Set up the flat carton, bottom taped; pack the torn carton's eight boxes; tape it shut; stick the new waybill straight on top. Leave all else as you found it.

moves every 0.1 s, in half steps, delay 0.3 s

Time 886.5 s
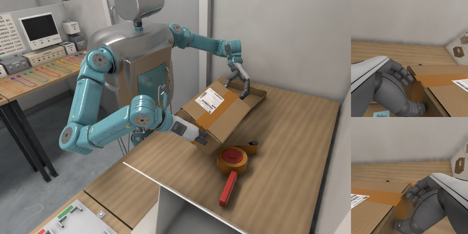C535 R511617399533563570575528440050t515515624i521579625m504580625e413615391 L555617459444563446419471551051t516486625i521421625m504420625e560603567

R602506540t514498500 L585508521t513496501
R601504538502502499500t513496500 L584508519t513491501
R601504538 L582510518499494498500t512488500
R603506539t513494500 L583514518499494498500t510485500
R603510539499502498500t512494500 L585520517t509484500
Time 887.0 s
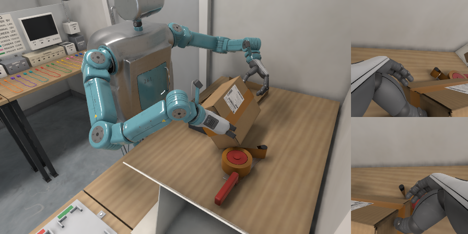C535 R535618406533563571575528440048t518517624i521580625m504580625e436615395 L578617466444562446419472551062t514498624i522420625m504420625e560600572

R602516540t513493501 L582528514t507485500
R598524537t513494501 L578534511501494497500t506489499
R587538534t513495501 L567546508t505495500
R571552528500502500500 L554556504
R550562523t513500500 L534566500t506504501
